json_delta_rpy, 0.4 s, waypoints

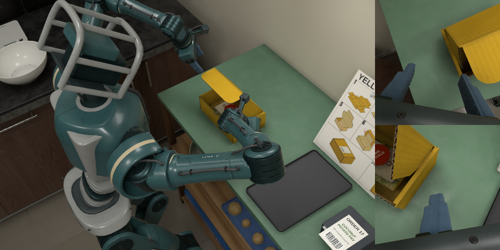R 472 -121 115, 57 24 -78, 65 -72 25, 0. L 469 187 205, 41 -2 -91, -55 -81 -23, 68. Base. Camera -128 -897 1243, 29 61 -74, 85 -52 -10

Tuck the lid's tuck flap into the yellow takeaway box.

{"right": {"position": {"x": 5.2, "y": 6.0, "z": -2.1}, "rotation": {"roll": -1.5, "pitch": 1.8, "yaw": 18.6}}, "left": {"position": {"x": 3.4, "y": -23.3, "z": 38.2}, "rotation": {"roll": 5.8, "pitch": 10.3, "yaw": -18.5}}}
